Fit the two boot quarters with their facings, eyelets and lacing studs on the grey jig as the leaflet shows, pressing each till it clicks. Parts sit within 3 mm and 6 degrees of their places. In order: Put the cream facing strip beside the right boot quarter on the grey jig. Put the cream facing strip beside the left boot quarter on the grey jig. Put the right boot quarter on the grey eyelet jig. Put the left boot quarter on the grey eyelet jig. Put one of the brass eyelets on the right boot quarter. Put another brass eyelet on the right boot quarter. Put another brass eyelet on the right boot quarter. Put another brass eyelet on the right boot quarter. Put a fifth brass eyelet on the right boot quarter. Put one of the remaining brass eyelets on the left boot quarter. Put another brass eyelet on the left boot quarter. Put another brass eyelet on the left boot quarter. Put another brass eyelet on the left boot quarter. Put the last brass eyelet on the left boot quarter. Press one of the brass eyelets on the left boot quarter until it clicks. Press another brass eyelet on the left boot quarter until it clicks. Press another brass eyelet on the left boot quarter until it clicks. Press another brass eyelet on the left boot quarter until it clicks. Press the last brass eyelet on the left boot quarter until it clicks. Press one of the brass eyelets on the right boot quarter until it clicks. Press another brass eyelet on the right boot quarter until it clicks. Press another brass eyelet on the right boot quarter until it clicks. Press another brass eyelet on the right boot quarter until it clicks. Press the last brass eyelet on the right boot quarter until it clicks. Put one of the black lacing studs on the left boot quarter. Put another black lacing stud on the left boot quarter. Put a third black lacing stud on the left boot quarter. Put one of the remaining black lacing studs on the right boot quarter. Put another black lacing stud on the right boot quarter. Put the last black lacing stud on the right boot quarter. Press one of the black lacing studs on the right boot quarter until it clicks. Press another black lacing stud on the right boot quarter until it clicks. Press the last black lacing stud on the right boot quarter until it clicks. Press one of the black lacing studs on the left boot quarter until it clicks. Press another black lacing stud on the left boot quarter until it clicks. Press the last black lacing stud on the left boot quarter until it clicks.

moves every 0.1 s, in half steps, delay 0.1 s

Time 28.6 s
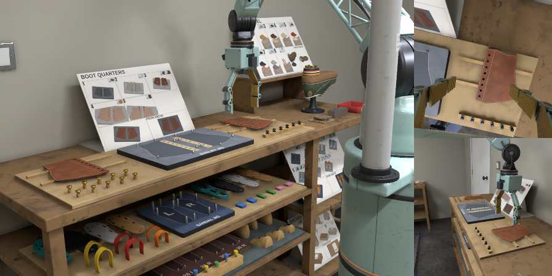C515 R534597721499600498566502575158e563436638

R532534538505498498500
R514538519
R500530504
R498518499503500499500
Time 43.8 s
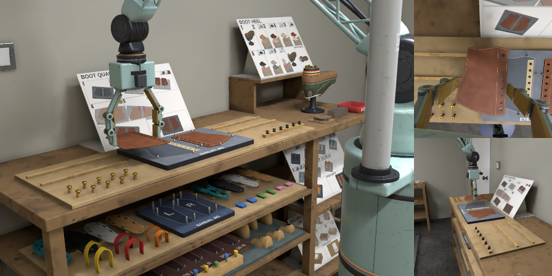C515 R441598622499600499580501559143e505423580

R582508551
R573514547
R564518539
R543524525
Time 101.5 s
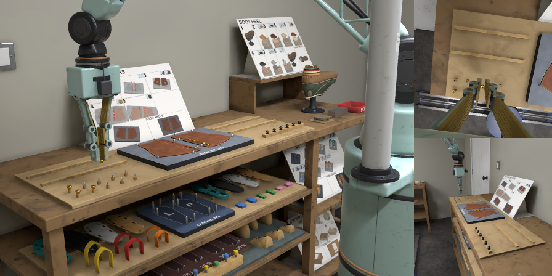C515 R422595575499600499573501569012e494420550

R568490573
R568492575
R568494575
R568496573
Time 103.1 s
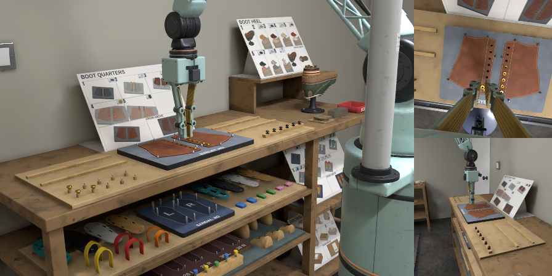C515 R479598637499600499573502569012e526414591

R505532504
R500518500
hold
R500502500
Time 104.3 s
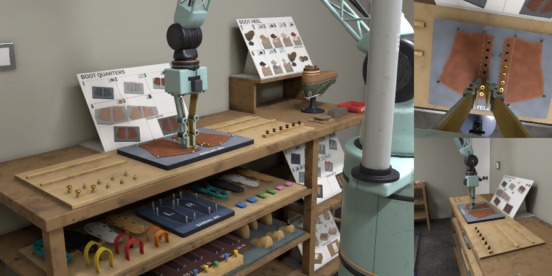C515 R480606638500600500573500569012e523419596

hold
R500500500500500500510
R500500500500500500507
hold
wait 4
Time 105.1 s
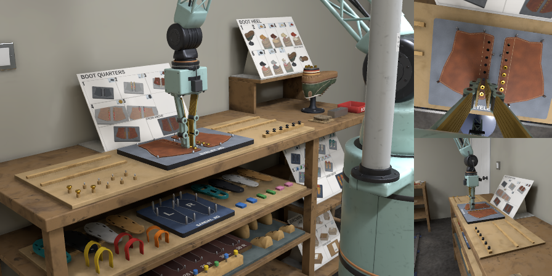C515 R480605638500600500573500569017e523419596

hold
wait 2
R500482500500500500505
R497466497
R484458478
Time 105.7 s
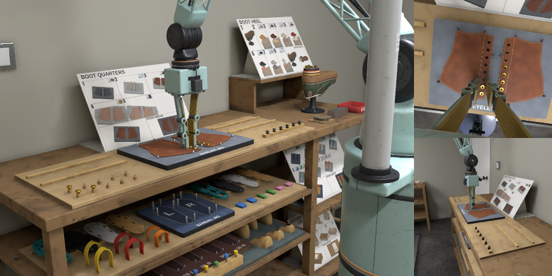C515 R480604638500600500573500569020e524418595

R465462454
R453470434
R445480421
R439488419
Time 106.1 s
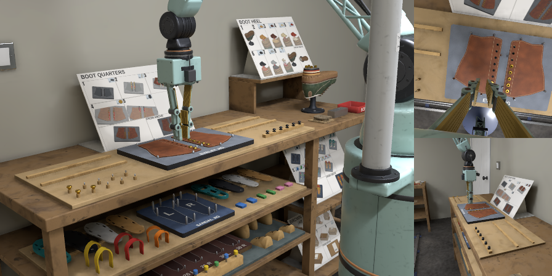C515 R474596629500600501573500568020e523413586

R438490416
R438492416
R439496415
R441498415
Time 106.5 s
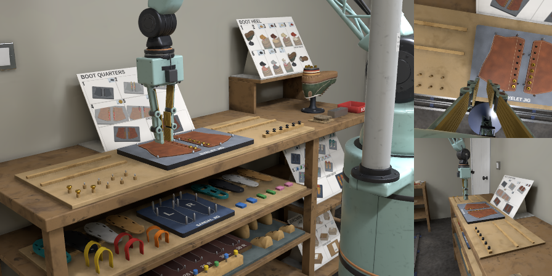C515 R461594611501600501573499569025e516411573

R440500417
R438502416
R439502415
R441504415
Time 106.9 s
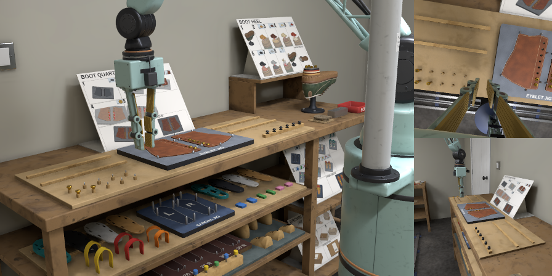C515 R448593592501600501573498569025e508412562

R440506417
R440508417
R440510417
R440514417
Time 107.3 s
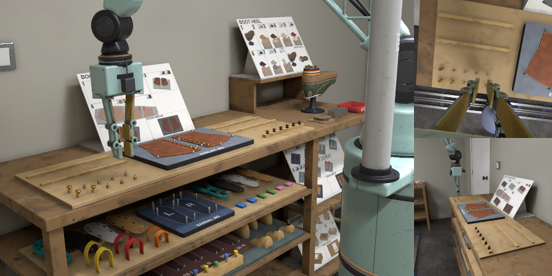C515 R435594574501600501573498569025e500415550

R441518420
R447524427
R457532440
R474540465
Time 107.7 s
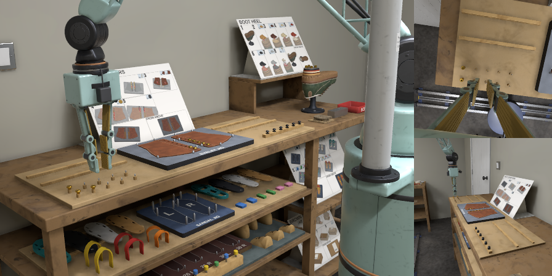C515 R422598556501600501573498569025e492420540

R490540487
R498532499
R501518503
R501508503
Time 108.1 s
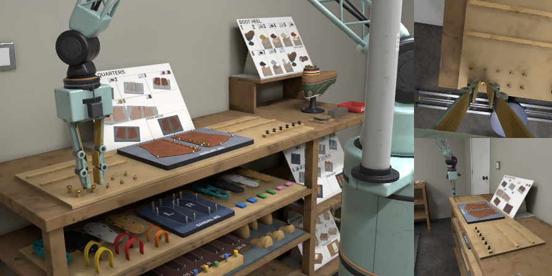C515 R419606551501600501573499569025e486426538

hold
hold
hold
R500500500500500500482
hold
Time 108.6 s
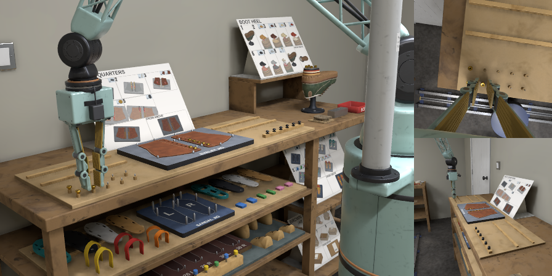C515 R419607552500600500573500569025e486426539

hold
hold
hold
hold
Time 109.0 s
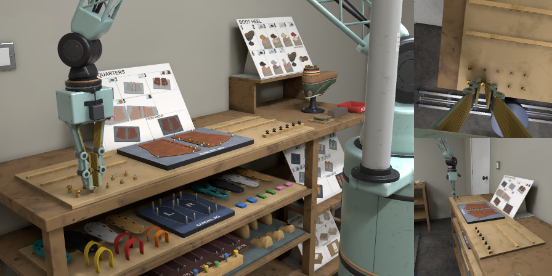C515 R419607552500600500573500569013e486426539

hold
hold
R500482500
R503464503
R515452520
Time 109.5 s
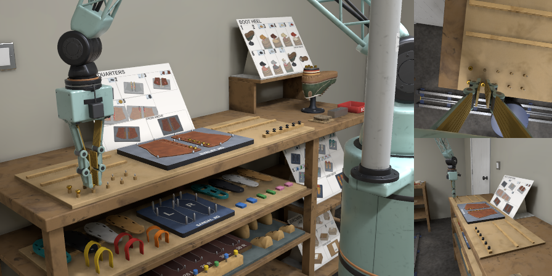C515 R419604552500600500573500569012e487425538

R529454543
R545464568
R552472581
R555482585
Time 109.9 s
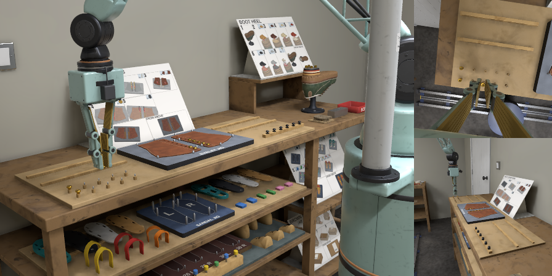C515 R426595563499600500573501569012e495418543

R556486586
R556490586
R558494587
R558494587
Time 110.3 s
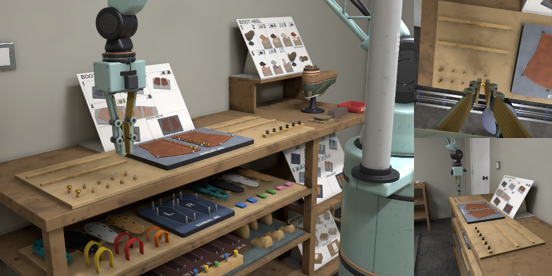C515 R438593581499600499573501569012e503413555

R558496587
R558498587
R558500587
R556502586
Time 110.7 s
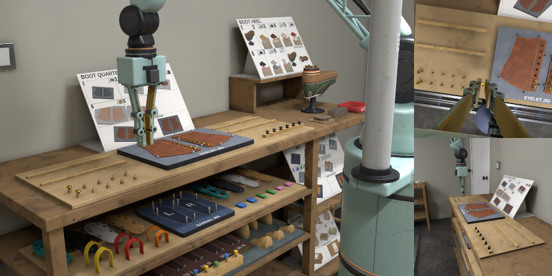C515 R451592600499600499573502569012e511411566

R557504588
R557506588
R558508587
R556512586
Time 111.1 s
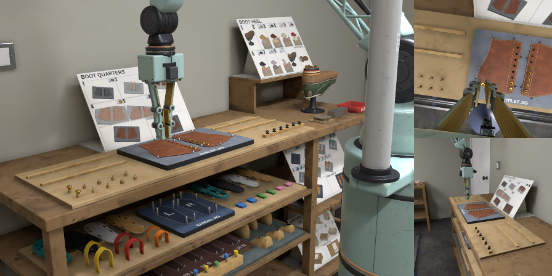C515 R464592619499600499573502569012e518412578

R555516585
R550520576
R542526564
R528534541
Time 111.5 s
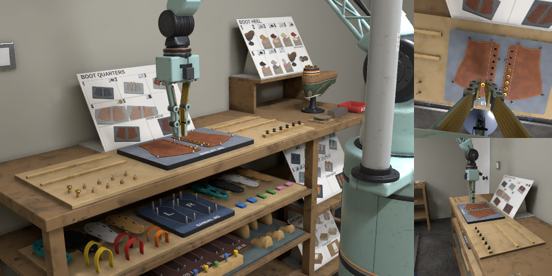C515 R475596636499600499573502569012e524414590

R513538521
R502530505
R500518500
R499508497
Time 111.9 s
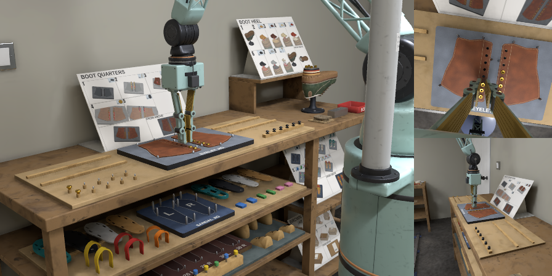C515 R478603641500600500573500569012e524419596

hold
hold
hold
R500506500
R499510502
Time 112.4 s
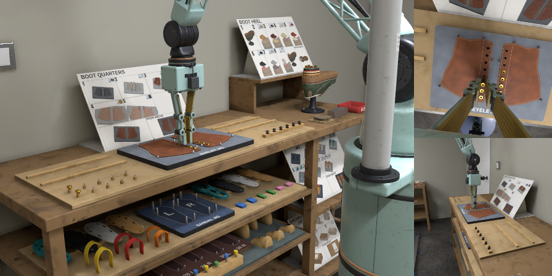C515 R478603640500600500573500569012e523419596

R499510502
R500508500
hold
hold
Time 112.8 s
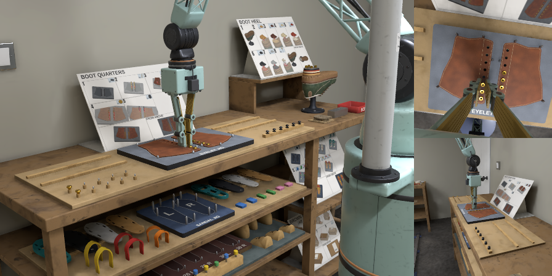C515 R478606641500600500573500569012e522421597

hold
hold
R500500500500500500510
R500500500500500500507
hold
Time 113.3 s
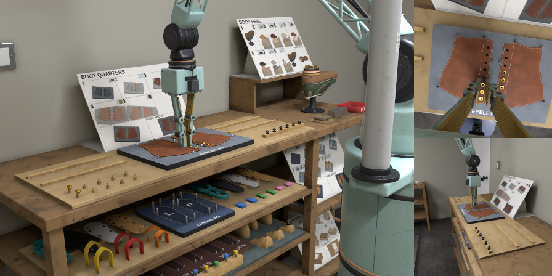C515 R478606641500600500573500569013e522421597

hold
hold
hold
R500482500500500500505
R497464497
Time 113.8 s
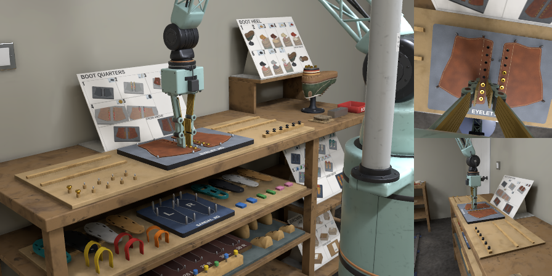C515 R478605641500600500573500569020e522421597

R484456478
R464462458
R448470440
R438478427
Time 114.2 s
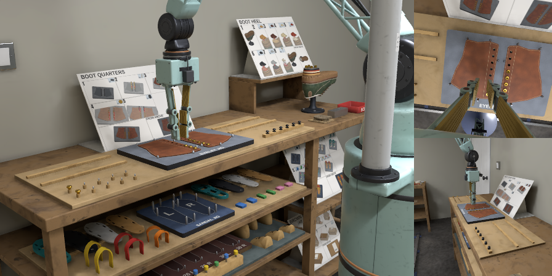C515 R472597634500600500573500569025e523416591

R433486423
R433490423
R434492421
R434494421
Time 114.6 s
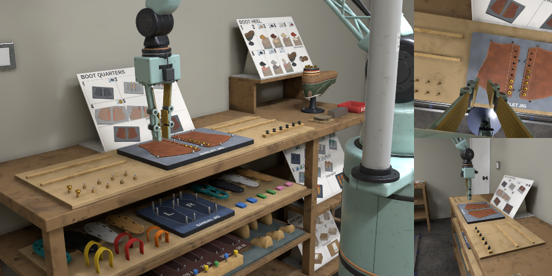C515 R458593618501600501573499569025e516414579

R433496423
R433498423
R434500421
R434500421
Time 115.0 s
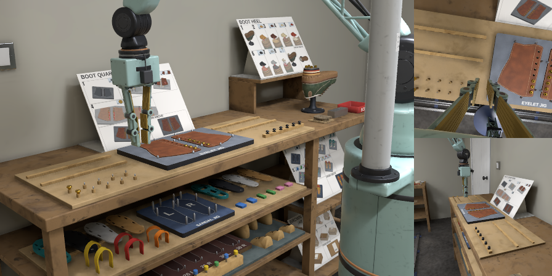C515 R444593600501600501573498569025e508414568

R433502423
R433504423
R431504422
R434506421
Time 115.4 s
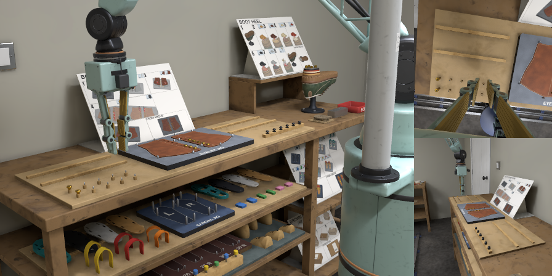C515 R429593583501600501573498568025e500417557

R433510423
R435512424
R435514424
R434520426
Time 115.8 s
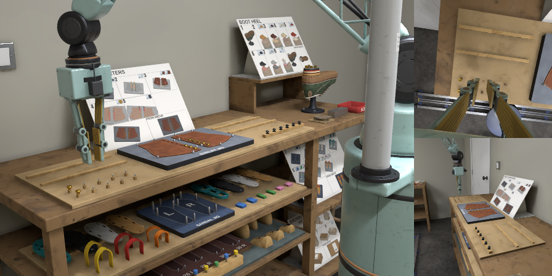C515 R415595566501600501573498568025e492422547

R442526433
R454532445
R474538469
R490542489
